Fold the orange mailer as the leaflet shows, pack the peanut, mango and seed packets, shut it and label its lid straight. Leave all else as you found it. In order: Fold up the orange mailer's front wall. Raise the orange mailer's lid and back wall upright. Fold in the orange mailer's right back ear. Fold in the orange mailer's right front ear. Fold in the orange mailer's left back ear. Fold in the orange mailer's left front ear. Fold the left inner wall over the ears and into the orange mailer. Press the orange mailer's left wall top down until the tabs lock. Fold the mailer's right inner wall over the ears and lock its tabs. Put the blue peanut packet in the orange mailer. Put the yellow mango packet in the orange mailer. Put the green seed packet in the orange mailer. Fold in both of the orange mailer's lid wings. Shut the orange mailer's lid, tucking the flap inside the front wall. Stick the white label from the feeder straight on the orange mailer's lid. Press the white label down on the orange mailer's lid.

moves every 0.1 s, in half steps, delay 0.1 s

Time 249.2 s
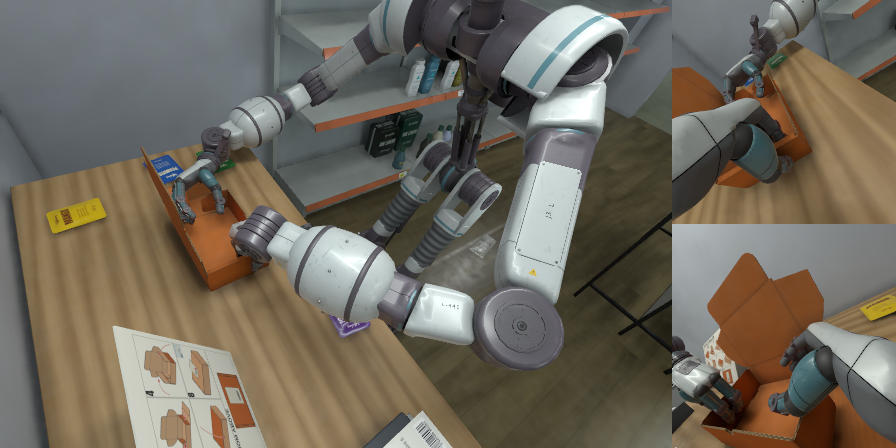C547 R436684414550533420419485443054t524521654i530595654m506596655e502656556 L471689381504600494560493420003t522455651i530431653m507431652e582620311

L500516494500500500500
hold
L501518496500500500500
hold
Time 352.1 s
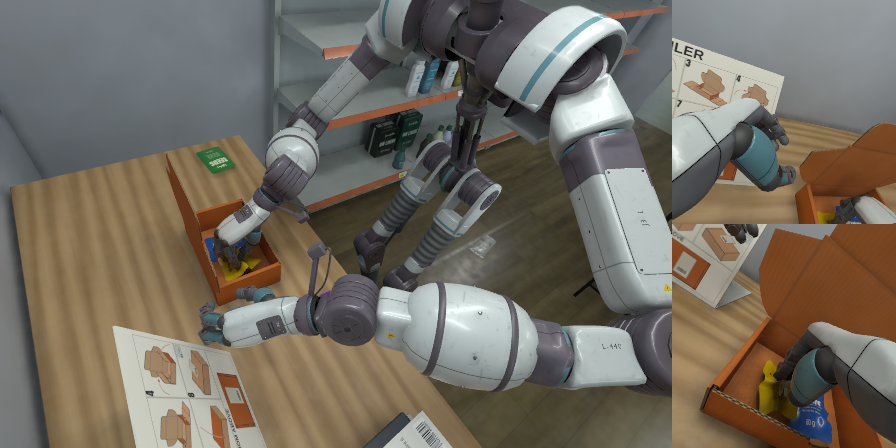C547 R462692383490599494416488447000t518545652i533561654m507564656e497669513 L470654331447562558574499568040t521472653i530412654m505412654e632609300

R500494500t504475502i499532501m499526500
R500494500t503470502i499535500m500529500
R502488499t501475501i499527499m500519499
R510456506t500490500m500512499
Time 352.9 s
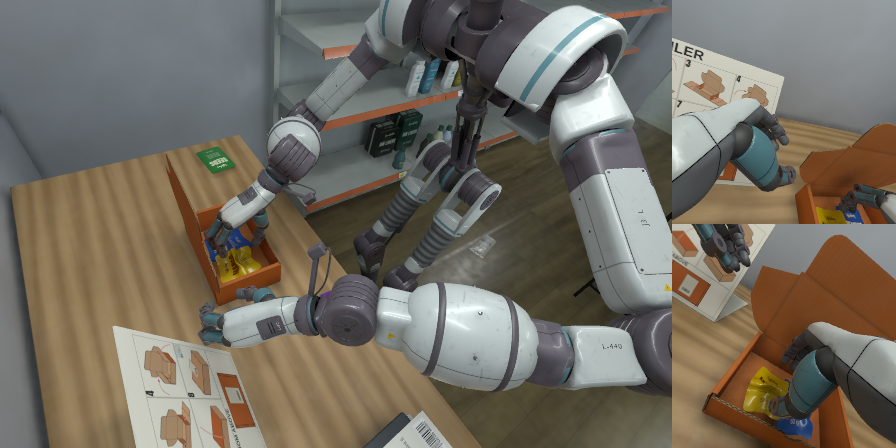C547 R465675386489599493417487445063t521516653i530600655m506599655e492665514 L470654331447562558574499568040t521472653i530412654m505412654e632609300

R475488571504468499500e464456602
R467508581504462499500
R465510581503462497500
R465514579503462497500
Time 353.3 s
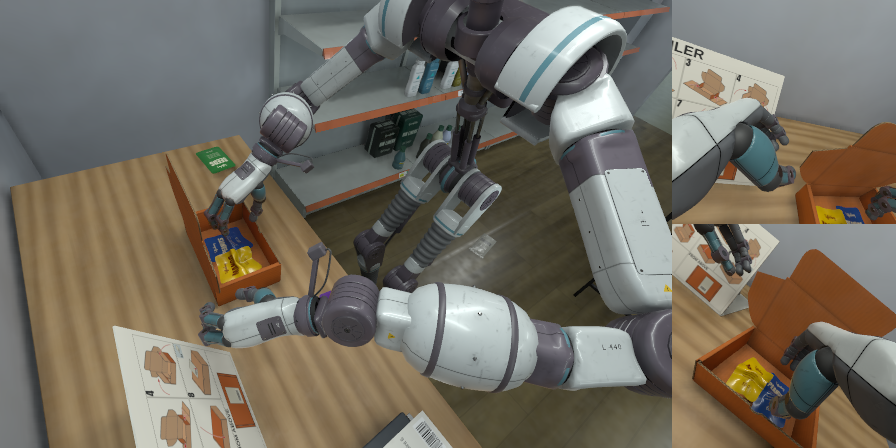C547 R461672399490599493430488430063t521517653i530600655m506599655e487658530 L470654331447562558574499568040t521472653i530412654m505412654e632609300

R467516579503462497500
R467514579503462497500
R465514579503462497500
R463516580501462498500
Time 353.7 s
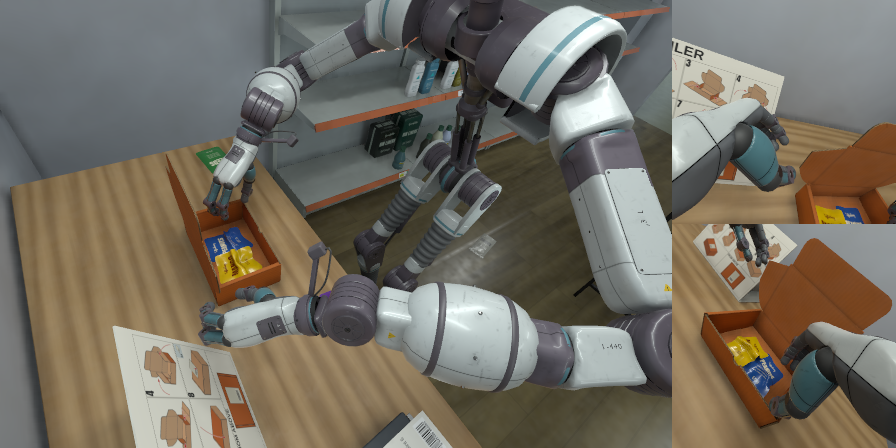C547 R454674415493600494451491413063t521517653i530600655m506599655e483642554 L470654331447562558574499568040t521472653i530412654m505412654e632609300

R465516579501462498500
R465516579503462497500
R463514580503462497500
R461516582503462497500
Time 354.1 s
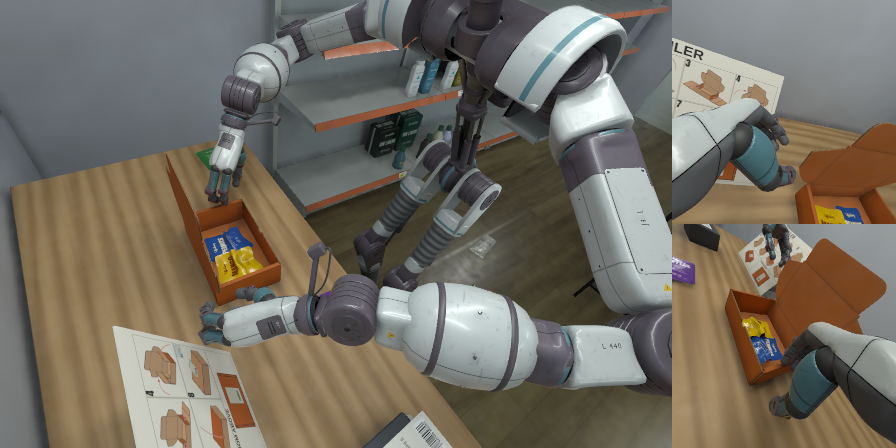C547 R447677432495600494478493403063t521517653i530601655m506599655e480623571 L470654331447562558574499568040t521472653i530412654m505412654e632609300

R463516580503462497500
R463514580503464497500
R463514580503464497500
R465516579503462497500
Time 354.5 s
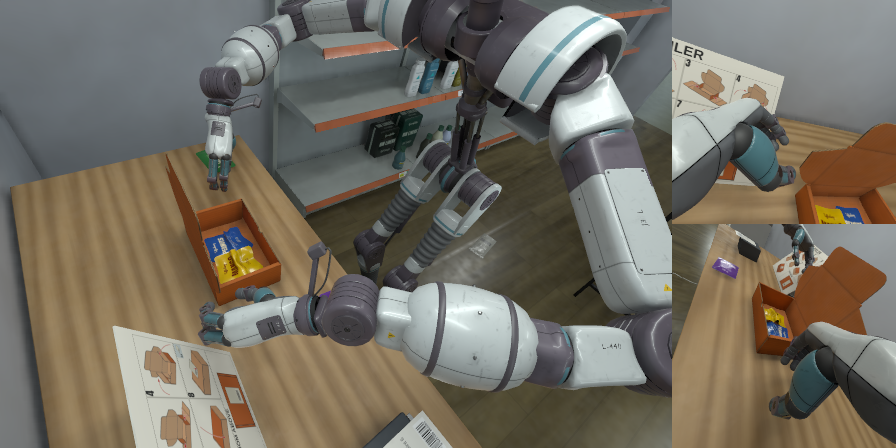C547 R440680448497600495505495400063t521517653i530600655m506599655e480609579 L470654331447562558574499568040t521472653i530412654m505412654e632609300

R464516577503462497500
R464514577504462499500
R462514578504462499500
R463514580504462499500
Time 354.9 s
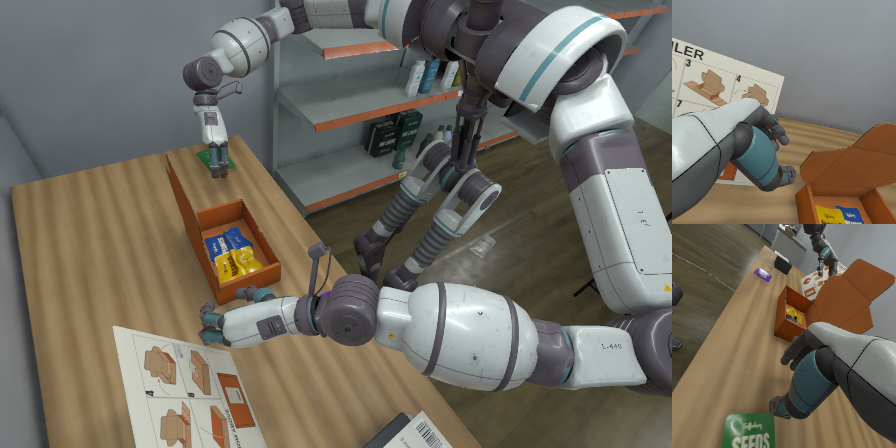C547 R433683465499600496532497405063t521517653i530600655m506599655e481605582 L470654331447562558574499568040t521472653i530412654m505412654e632609300

R464514577506462498500e492496492
R464514577506462498500
R465514573506464498500
R479512547504478499500
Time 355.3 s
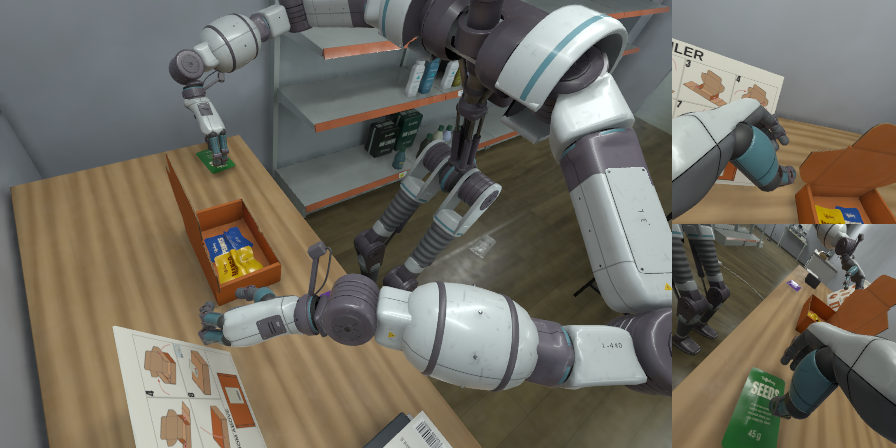C547 R426685481500600498557499418063t521517653i530600655m506599655e480604581 L470653331447562558574499568040t521472653i530412654m505412654e632609301

R492504518
R499500504
hold
R500504500t500502500i500498500m500498500
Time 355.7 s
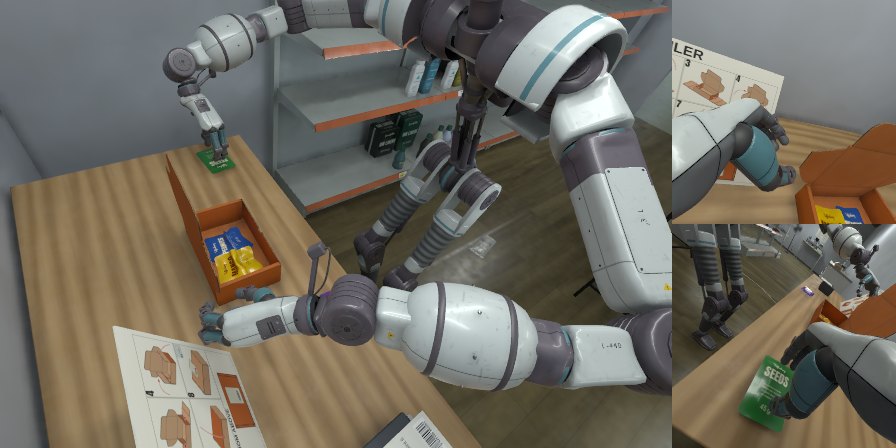C547 R423687488500600499565499424063t521517653i530600655m506599655e479605580 L470654331447562558574499568040t521472653i530412654m505412654e632609301

R499526502502498499500t500506500i500495500m500495500
R497548505500496500500i500495500m500495500
R497552503t500505500i500494500m500494500
R498538501t500504500i500494500m500494500
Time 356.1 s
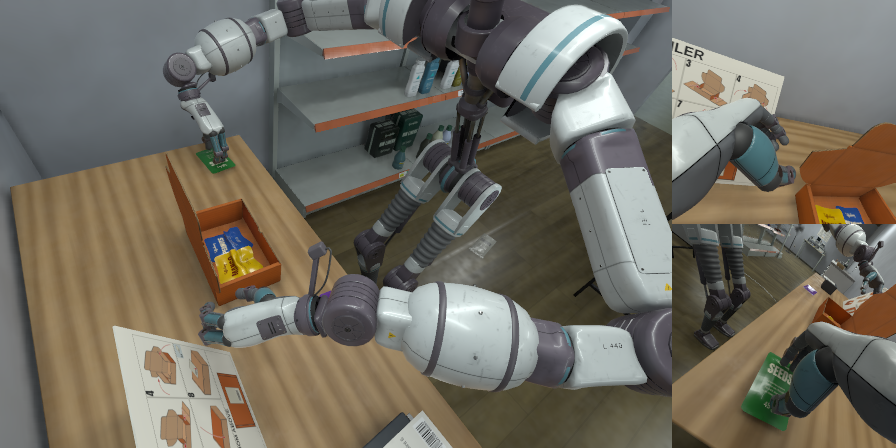C547 R423693488501600499566499425053t522522653i530595655m506594655e479610578 L470654331447562558574499568040t521472653i530412654m505412654e632609301

R500520500t500504500i500494500m500495500
Ri500493500m500495500
Rt500504500i500493500m500494500
Rt501504500i500493500
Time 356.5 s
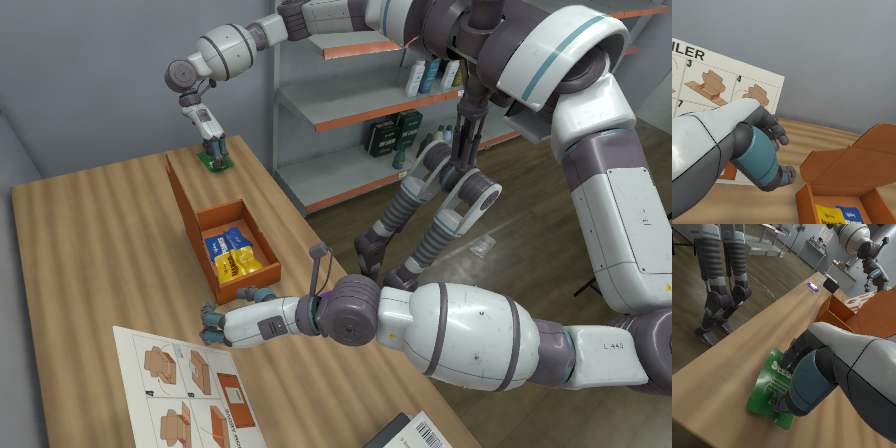C547 R423695488500600500566500425045t520524653i530590655m506589655e479610577 L471654331447562558574499568040t521472653i530412654m505412654e632609301

Rt501504500i500495499m500494500
Rt501505500i500498499m500494500
Rm500494499
Rt501505500m500495500
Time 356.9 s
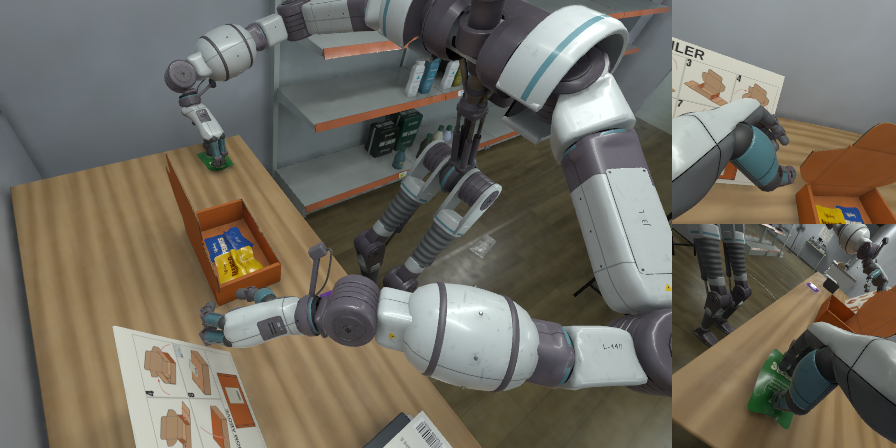C547 R423695488500600499566500425037t521527653i530586655m506583655e479610577 L470654331447562558574499568040t521472653i530412654m505412654e632609301

Rt501505500m500495500
Rt501506500m500495500
Rt501506499i500497499m500498499
Rt502517497i500489498m500495498
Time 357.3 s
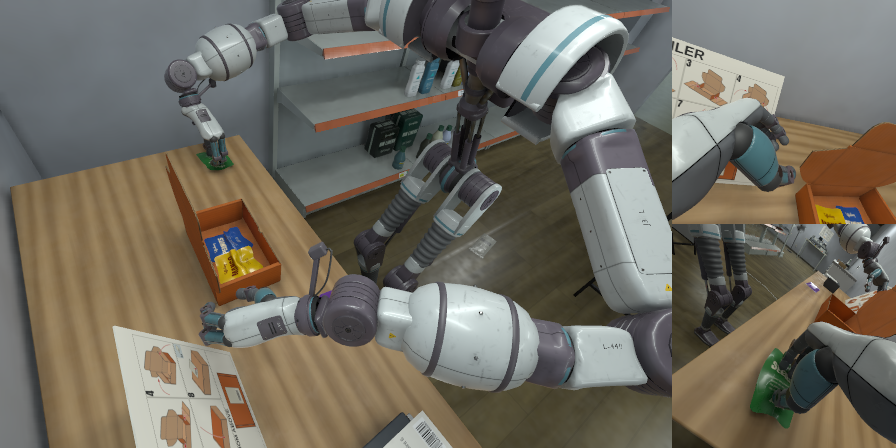C547 R423695488499600500566500425033t520529654i529587655m505579655e479610578 L470654331447562558574499568040t521472653i530412654m505412654e632609301

Rt503527493i500483496m501491497
Rt503528492i500483496m501491497
Rt503524492i500487496m501491497
Ri500489497m500493498
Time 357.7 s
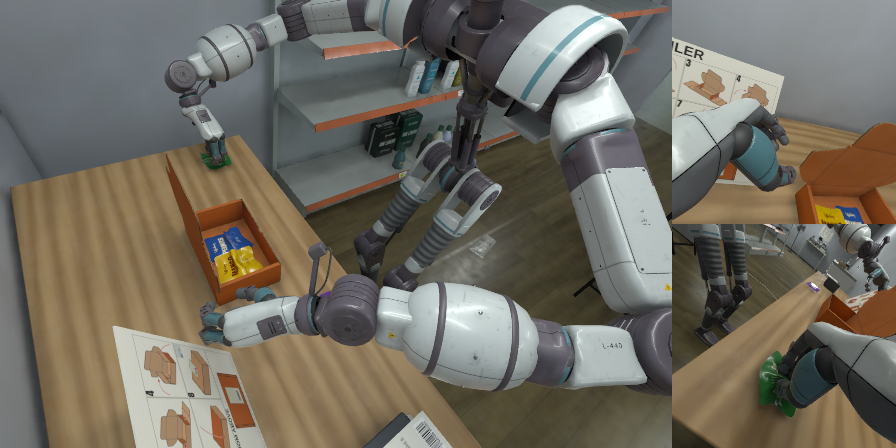C547 R423696488500600500566500425002t522551649i530573652m506572652e479610577 L470654331447562558574499568040t521472653i530412654m505412654e632609301

Rt502512496
Ri500490497m500494499
Rt502513496i500489497m500493499
Rt501513495i500488496m500493498
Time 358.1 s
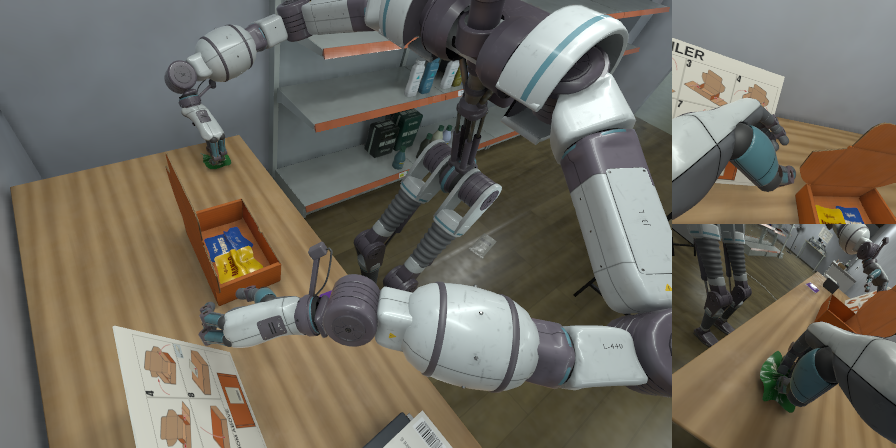C547 R423696488500600499566499425000t523552649i530573652m506569652e479611577 L470654331447562558574499568040t521472653i530412654m505412654e632609301

Rt501514495i499487496m500493498
Rt501515494i499486495m501493497
hold
R499510502t502516494m501493497
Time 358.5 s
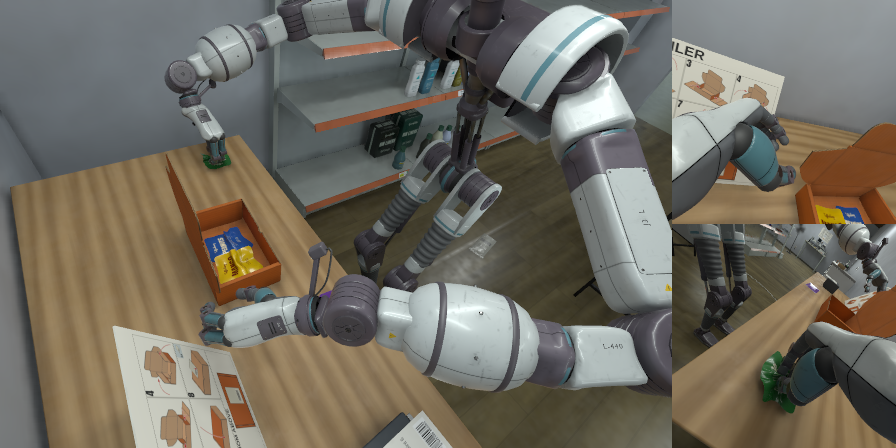C547 R423696488500600499566499425000t522552649i529572653m506568653e479610577 L470654331447562558574499568040t521472653i530412654m505412654e632609301

R499496502
R499478504
R499456502i500486495m500492497
R502438499t502517493i500486495
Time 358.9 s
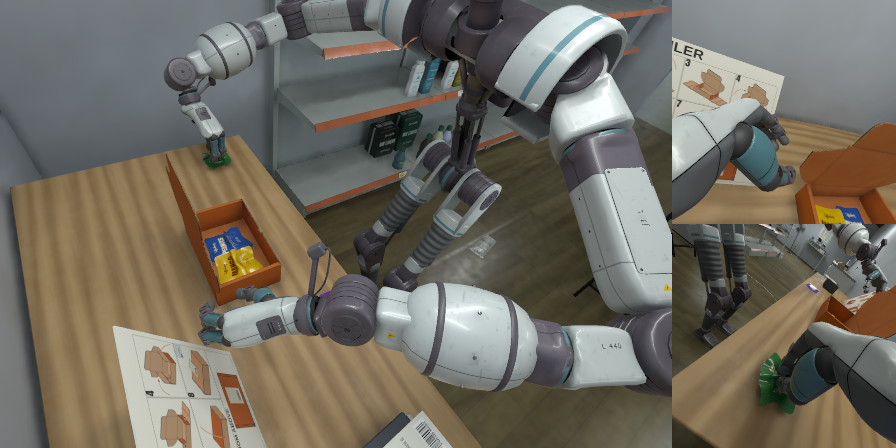C547 R423693488500600500566499425000t522551650i529572653m507567653e479609578 L470654331447562558574499568040t521472653i530412654m505412654e632609301

R502430501i500486495
R502432499t503518493i500486495m500492496e495464512
R500458500t503519493i500485495
R500486500
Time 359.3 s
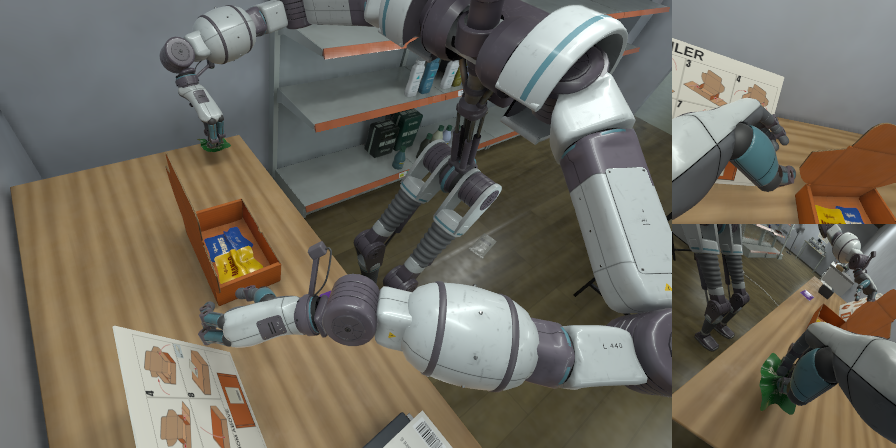C547 R423678488500600500566500425000t521550650i530570653m506566654e479602581 L470654331447562558574499568040t521472653i530412654m505412654e632609301

Rt504520492m501492496
Rt504521492m501491497
Ri499485494m501491496
R500500500
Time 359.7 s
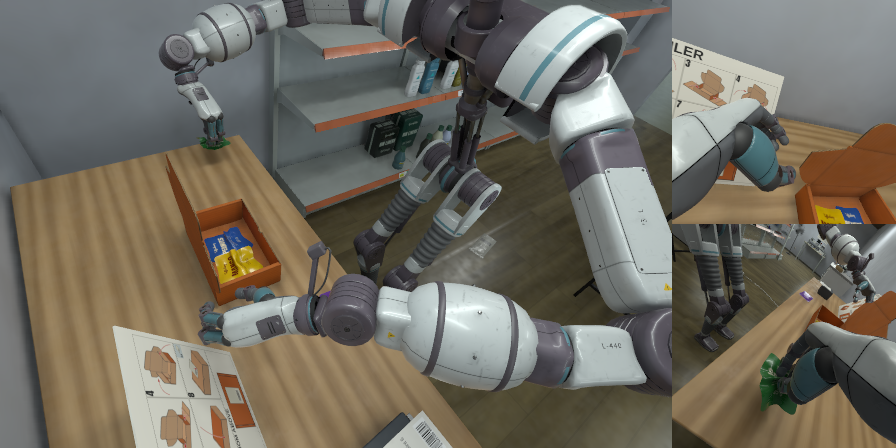C547 R423678488500600499566499425000t520551651i531570653m506566655e479601582 L470654331447562558574499568040t521472653i530412654m505412654e632609301

Rt504521491i498484494m501490495
hold
hold
Rm501489495
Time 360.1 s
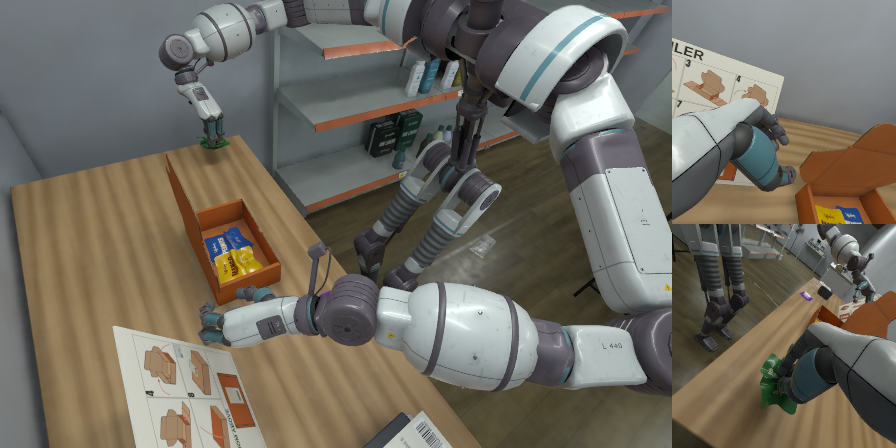C547 R423678488500600499566499425000t520551651i529570654m506566655e479601581 L470654331447562558574499568040t521472653i530412654m505412654e632609300

Ri500483493
Rt504521491
R501496498
R509478479500510500500
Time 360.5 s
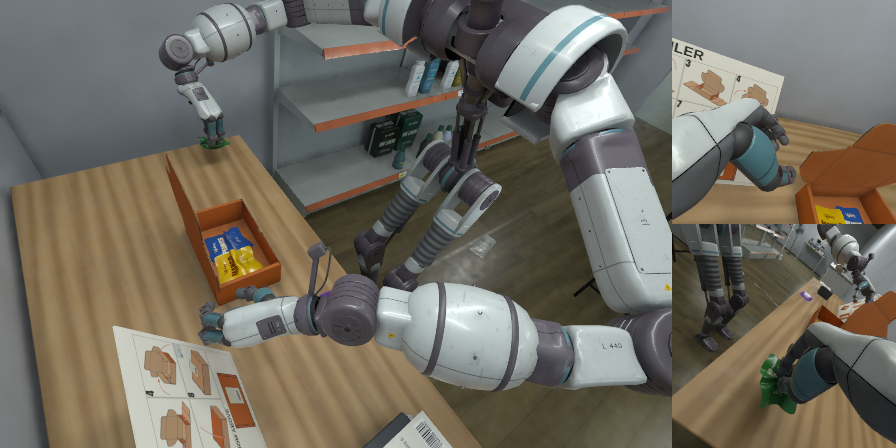C547 R423678488500600499566499425000t521551651i531570654m506566655e479601581 L470654331447562558574499568040t521472653i530412654m505412654e632609301

R516460459500524500500
R524464440498532501500
R528480431496536501500
R528490425496536501500
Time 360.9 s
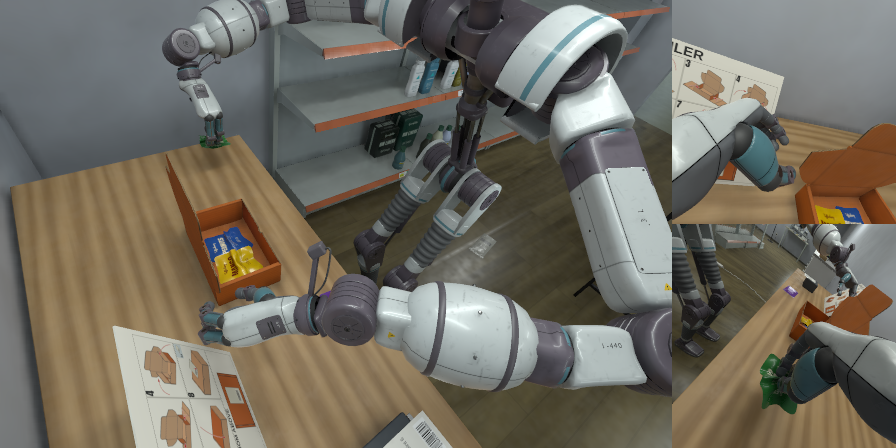C547 R426672479500600499552500414000t520551651i531570654m506566655e479599583 L470654331447562558574499568040t521472653i530412654m505412654e632609301

R528492425496536501500
R529492422494538500500
R530492424494538500500
R528490425494538502500e494506491
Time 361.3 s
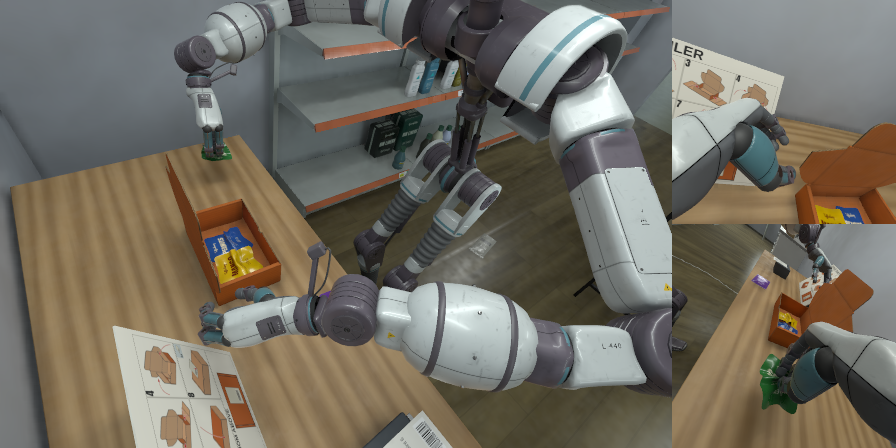C547 R433670460499600497523498403000t520551651i531570654m505566655e479601582 L470654331447562558574499568040t521472653i530412654m505412654e632609301

R528492425495538503500
R530492424496536501500
R529492422496536501500
R529492422494538502500
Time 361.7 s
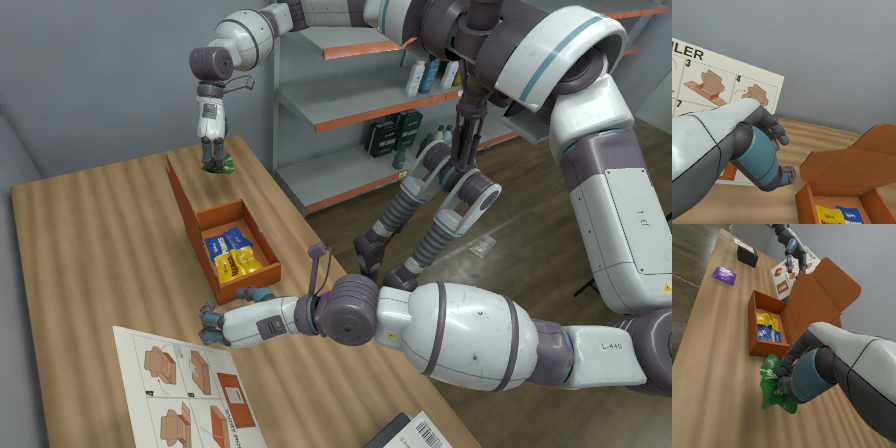C547 R438668446498600496500496400000t520551651i531570654m505566655e478604579 L470654331447562558574499568040t521472653i530412654m505412654e632609300

R530492424494538502500
R528492425497538503500
R527492423497536503500
R527492423497536503500
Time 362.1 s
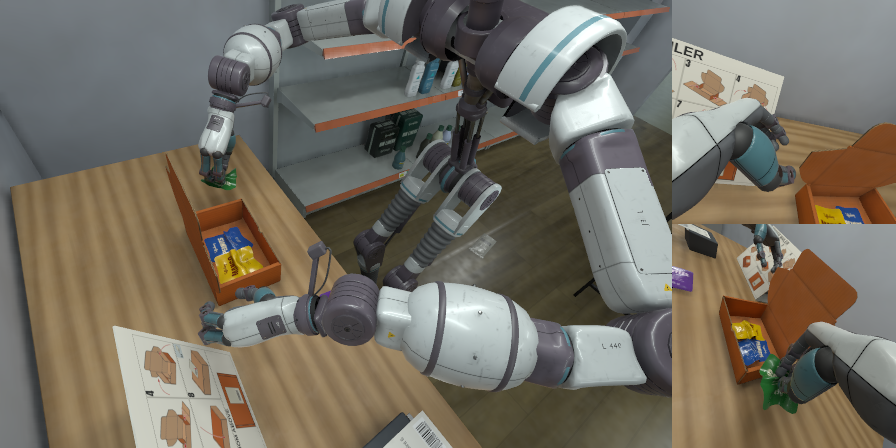C547 R444666428496600494470494405000t519551651i531569654m505566655e475619568 L470654331447562558574499568040t521472653i530412654m505412654e632609300

R527490423497538503500
R527490423497538503500
R527492423497538503500
R529492422497538503500
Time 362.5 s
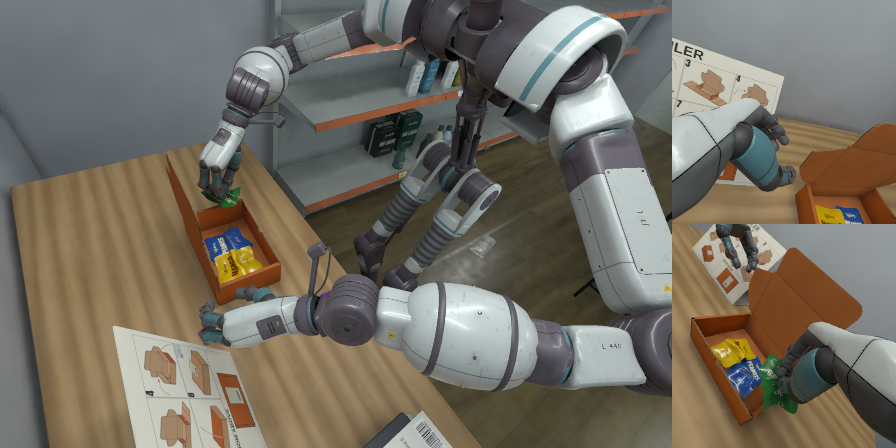C547 R448665414494600494448491415000t519552651i531569654m505567655e475631555 L470654331447562558574499568040t521472653i530412654m505412654e632609300

R529492422497538503500
R527496423497538503500t505521492
R527506427499536502500
R522532443499530502500
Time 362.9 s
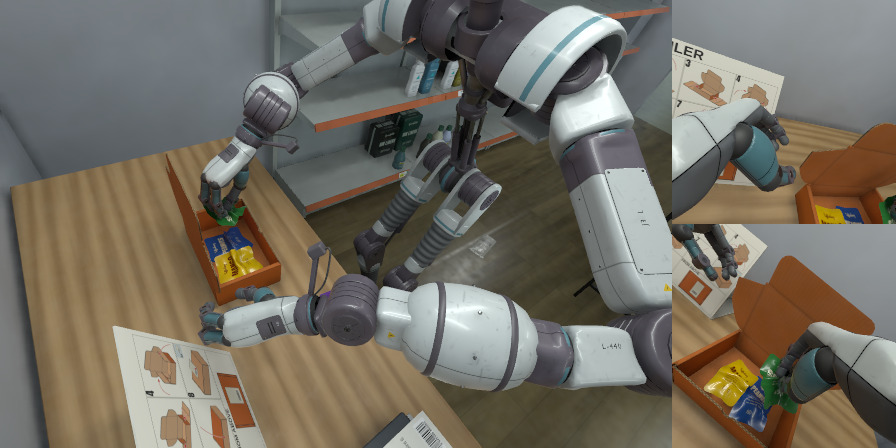C547 R455664396492599493425489435000t519552651i531569654m505567656e478651527 L470654331447562558574499568040t521472653i530412654m505412654e632609300

R517560461499524502500e531542451
R507580480499516502500t505521491i498483493
R502582493500508500500
R500584500500506500500
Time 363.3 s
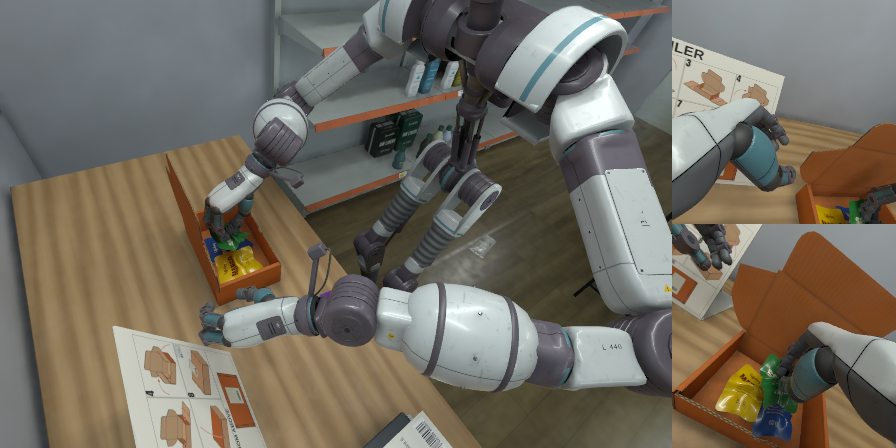C547 R457677391490599493417488445000t519552651i531569654m505567656e483657520 L470654331447562558574499568040t521472653i530412654m505412654e632609300

R500580500
R502552499499504502500e517510508
Re503502503
R500502500500500500500
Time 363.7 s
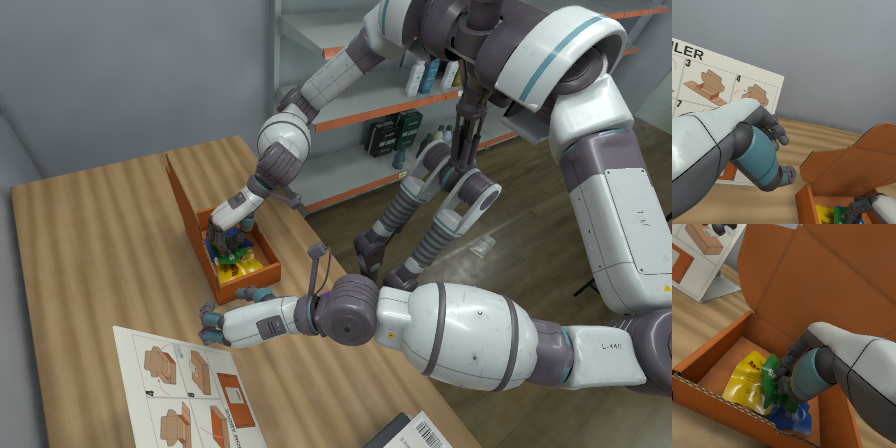C547 R457689391489599493416487448000t519552651i531570654m505567656e488661522 L470654331447562558574499568040t521472653i530412654m505412654e632609300

Rm501487494
hold
hold
hold
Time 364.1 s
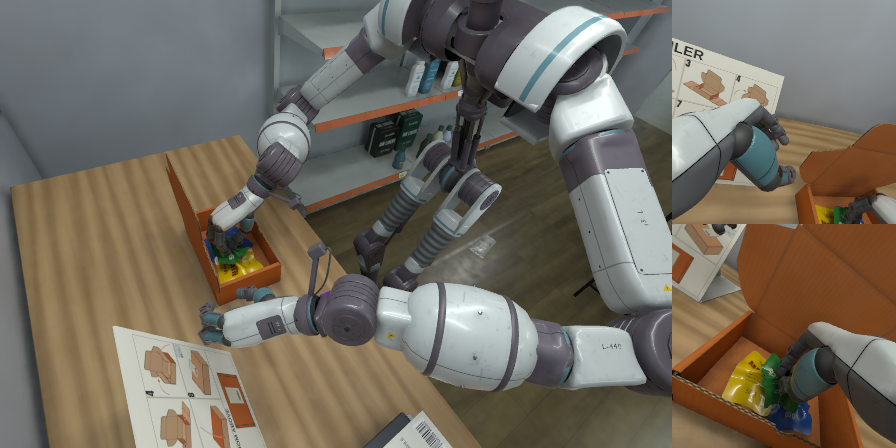C547 R457690391490599494416488447000t519553651i531570654m504566656e488661522 L470654331447562558574499568040t521472653i530412654m505412654e632609300

hold
hold
Rt505521492
hold
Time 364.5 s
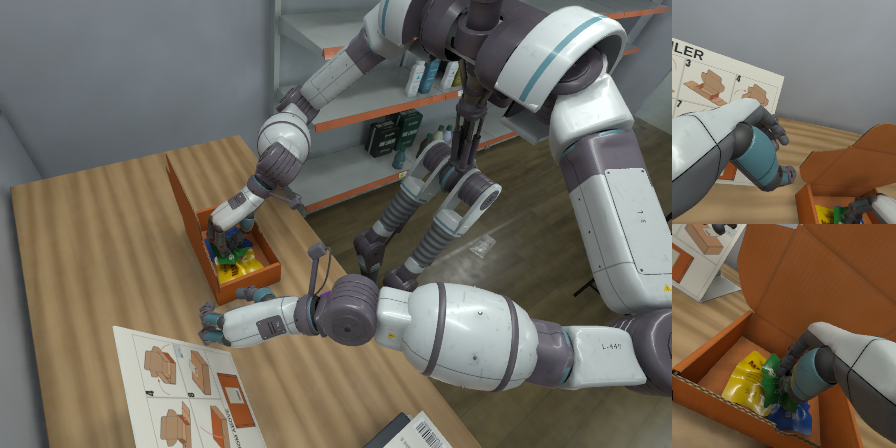C547 R457690391490599494416488447000t519553650i531570654m504566656e488661522 L470654331447562558574499568040t521472653i530412654m505412654e632609300

hold
Ri498480492m503487493
Ri498480493m503487494
R500498500t503508496i498489495m502495496
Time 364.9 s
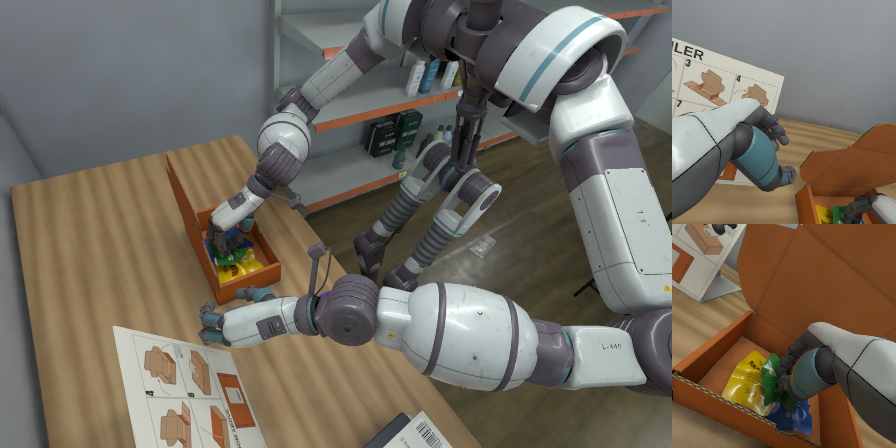C547 R457690391490599494416488447000t521556650i531571655m504566656e488661522 L470654331447562558574499568040t521472653i530412654m505412654e632609300

R500496500t500488501i498504498m501510498
R500496500t499474503i499516500m501519499
R500496500t500473503i500518501m501517500
R500496500t500479502i500515500m501518500
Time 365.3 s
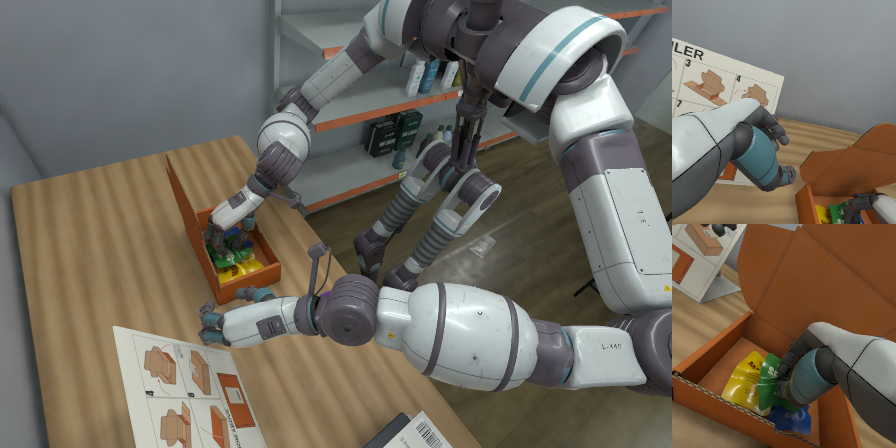C547 R457689391490599494416488447021t521539653i530581655m506579654e488661522 L470654331447562558574499568040t521472653i530412654m505412654e632609300

R500488500t500493500i499508499m500513499
R508456506t500499500i499503499m500510499
R516418512t500502500
R514402523498500499500i500497500m500501500e476478504
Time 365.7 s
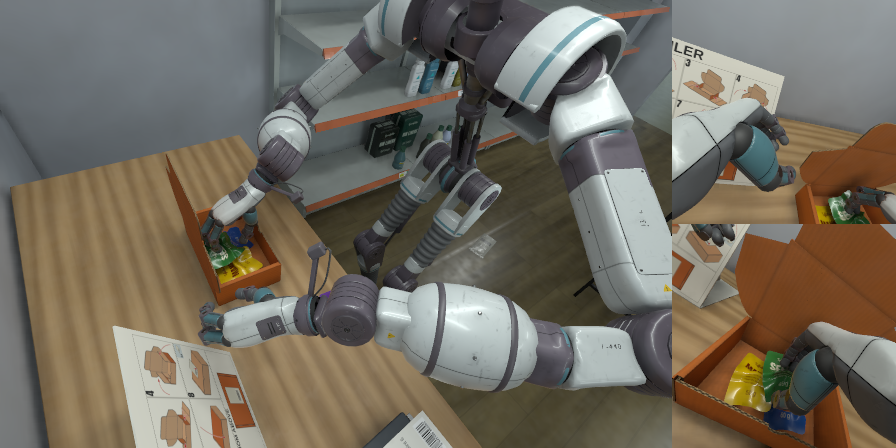C547 R458683392490599493416488447047t521527653i529593654m506594654e487660522 L470654331447562558574499568040t521472653i530412654m505412654e632609300

R505408536494500493500i500496500m500499500e477472523
R478432559488502487500i500496500m500498501e486468566
R453458580480502480500i500496500m500498501e498464606
R437474593476502477500i500496500m500498501e507456630
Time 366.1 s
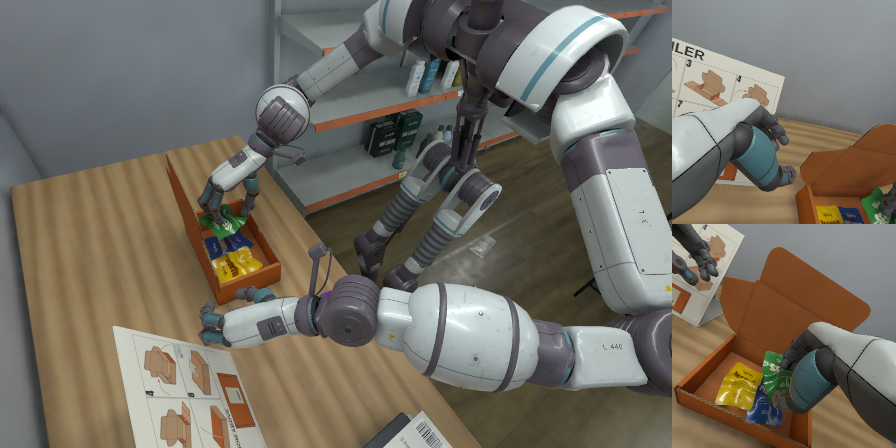C547 R455665403498599484415490449043t521528653i530590654m506591654e483653534 L470654331447562558574499568040t521472653i530412654m505412654e632609300

R435478593476502477500t500504499i500498500m500501500e514446633
R435478591476504477500t501510498i500495499m500499499e519438629
R436480589474504478500t500499500i500499500m500501500e522432624
R436484589473502476500m500497501e524428616
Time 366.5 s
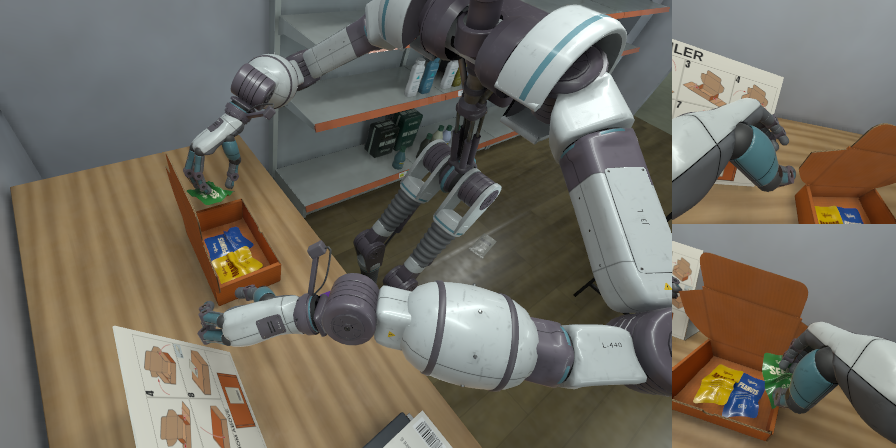C547 R442660422513593466412495452035t522533652i530587654m506590654e487640561 L470654331447562558574499568040t521472653i530412654m505412654e632609300

R436482587473502476500i500501500
R429482570474504478500i500501500
R425490546472506478500
R418496511470508481500
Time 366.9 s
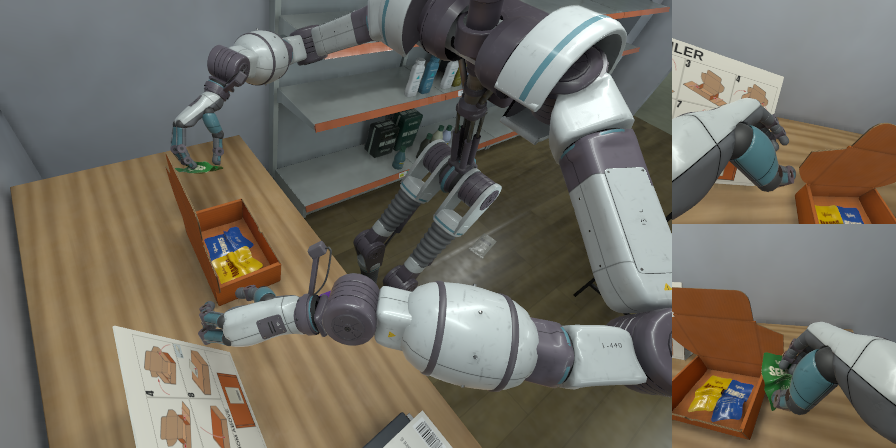C547 R431657435525583451411499454040t521528653i530588654m506588655e491630576 L470654331447562558574499568040t521472653i530412654m505412654e632609300

R415502483469510483500
R416506462469512483500
R423508458471510485500
R452506473482506492500
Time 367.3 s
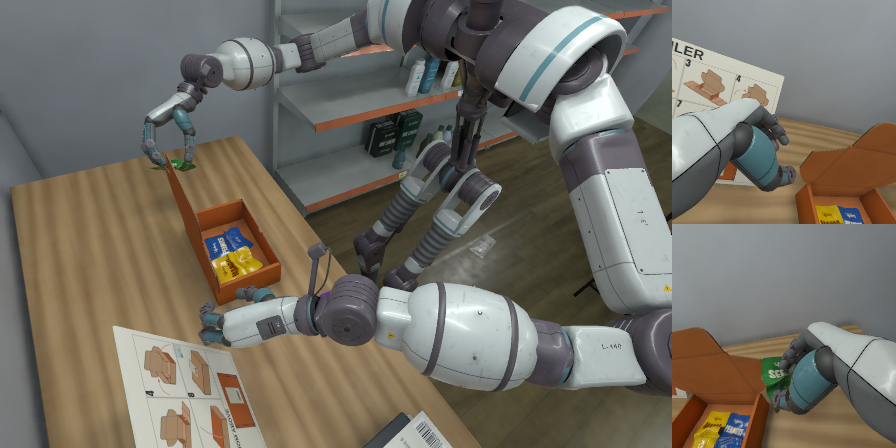C547 R411656430531564430408501461040t521528653i530587654m506588655e490638567 L470654331447562558574499568040t521472653i530412654m505412654e632609300

R483502490493504498500
Rm499498499
hold
Rm500499499
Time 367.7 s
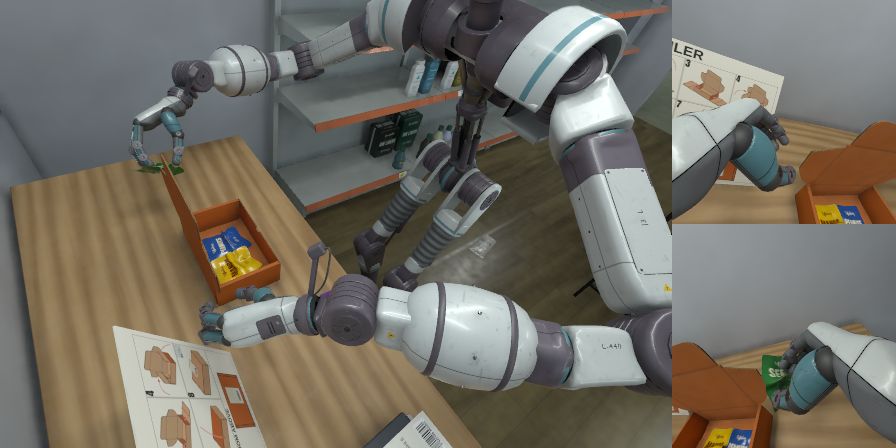C547 R409656429530561427407501462040t521528653i530588654m505588655e490639565 L470654331447562558574499568040t521472653i530412654m505412654e632609300

hold
hold
R500502500
hold
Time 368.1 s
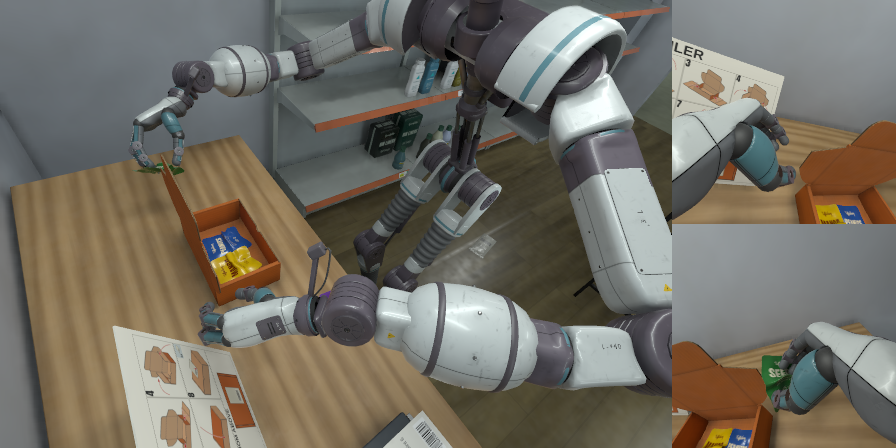C547 R409657428530562427407501462040t521528653i530588654m506588654e490639565 L470654331447562558574499568040t521472653i530412654m505412654e632609300

hold
hold
hold
hold
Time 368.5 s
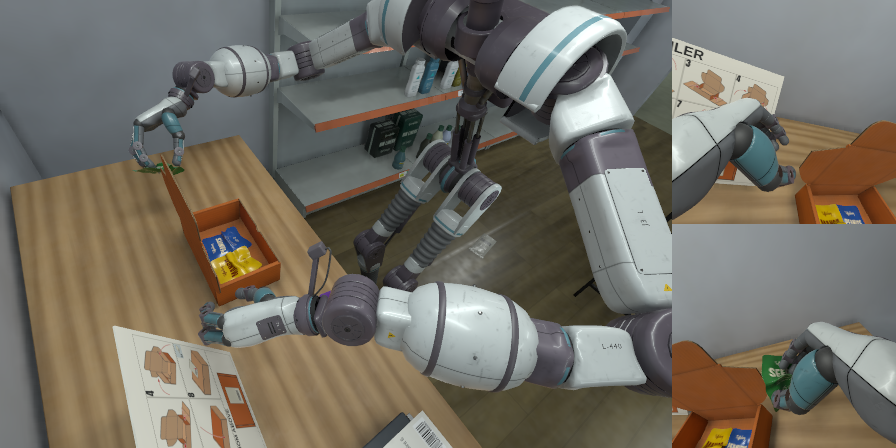C547 R409657428530562427407501462040t521528653i530588654m506588654e490639565 L470654331447562558574499568040t521472653i530412654m505412654e632609300

hold
hold
hold
Rm501500500
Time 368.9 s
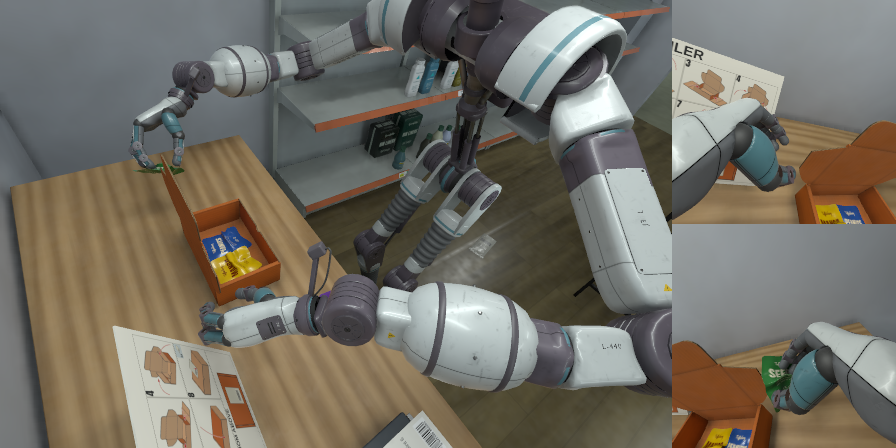C547 R409657428530562427407501462040t521528653i530588654m506588654e490639565 L470654331447562558574499568040t521472653i530412654m505412654e632609300

hold
hold
hold
hold
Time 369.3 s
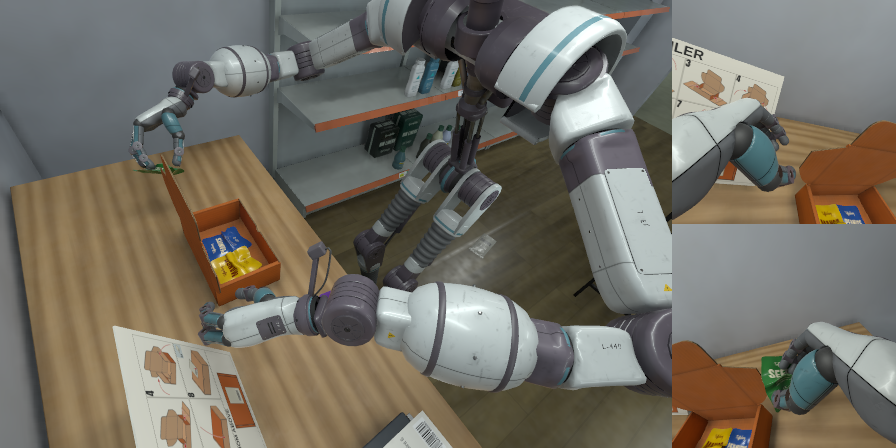C547 R409657428530562427407501462040t521528653i530588654m506588655e490639565 L470654331447562558574499568040t521472653i530412654m505412654e632609300

hold
Rm499499499
hold
hold
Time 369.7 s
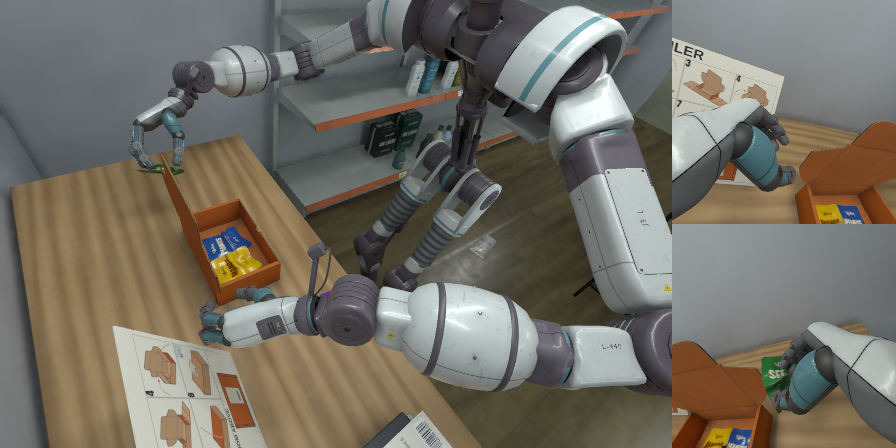C547 R409657428530562427407501462040t521528653i530588654m506588654e490639565 L470654331447562558574499568040t521472653i530412654m505412654e632609300

hold
hold
Rm500500501
hold
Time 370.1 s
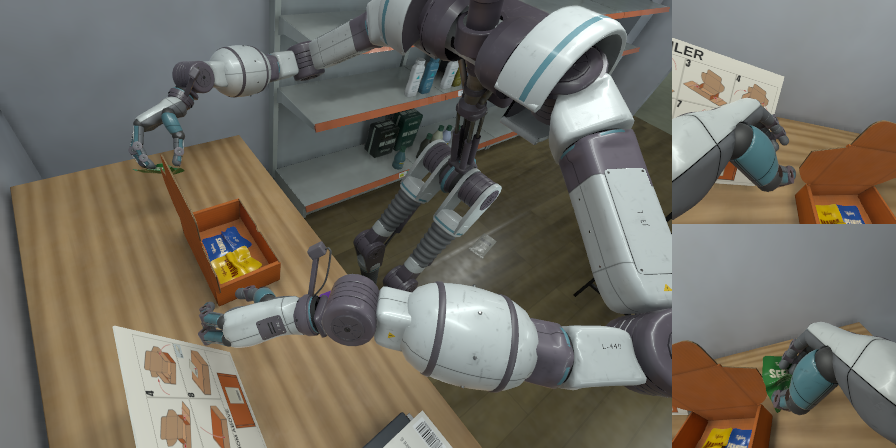C547 R409657428530562427407501462040t521528653i530588654m505588654e490639565 L470654331447562558574499568040t521472653i530412654m505412654e632609300

hold
hold
Rm501500500
hold
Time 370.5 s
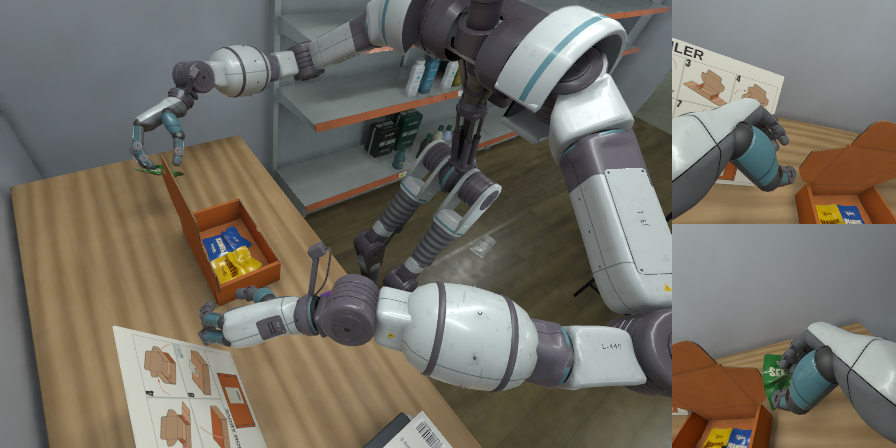C547 R409657428530562427407501462040t521528653i530588654m505588655e490639565 L470654331447562558574499568040t521472653i530412654m505412654e632609300

Rm501500499
hold
hold
hold
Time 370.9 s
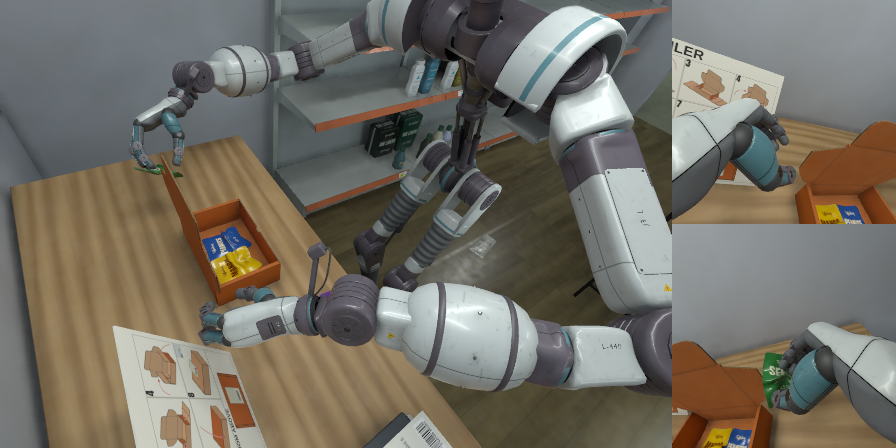C547 R409657428530562427407501462040t521528653i530588654m506588654e490639565 L470654331447562558574499568040t521472653i530412654m505412654e632609300

Rm499499500
hold
hold
hold
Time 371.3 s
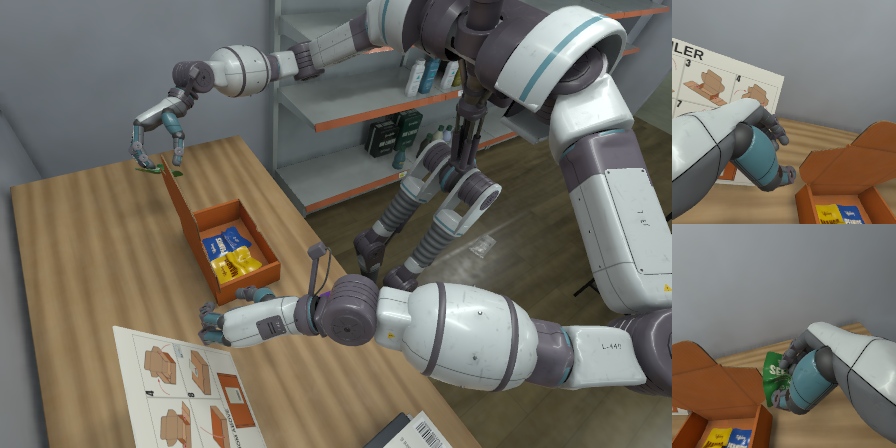C547 R409657428530562427407501462040t521528653i530588654m505588654e490639565 L470654331447562558574499568040t521472653i530412654m505412654e632609300

hold
hold
hold
hold
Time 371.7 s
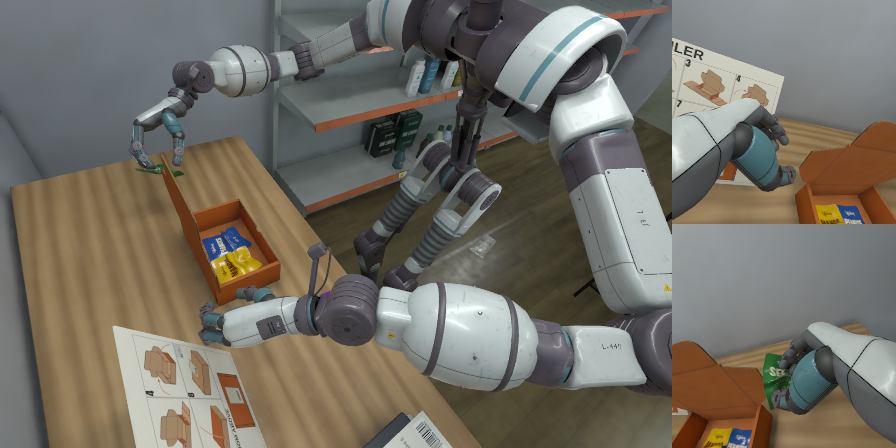C547 R409657428530562427407501462040t521528653i530588654m505588654e490639565 L470654331447562558574499568040t521472653i530412654m505412654e632609300

Rm501500500
hold
hold
hold
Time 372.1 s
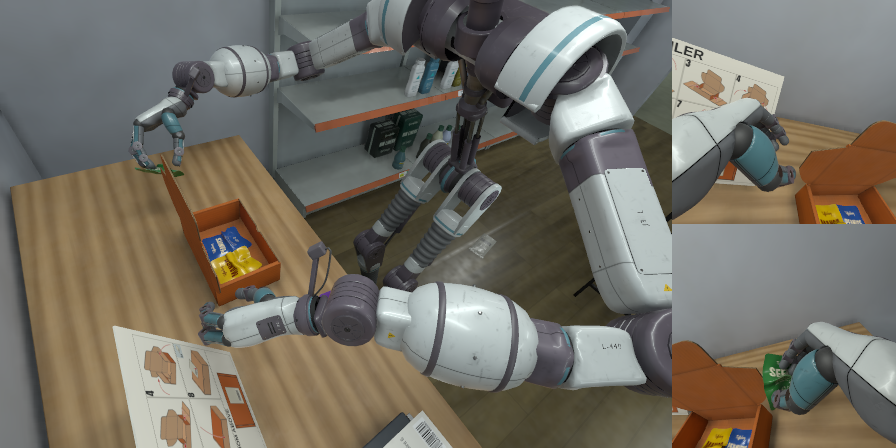C547 R409657428530562427407501462040t521528653i530588654m506588654e490639565 L470654331447562558574499568040t521472653i530412654m505412654e632609300

Rm500501500
hold
hold
Rm499500500
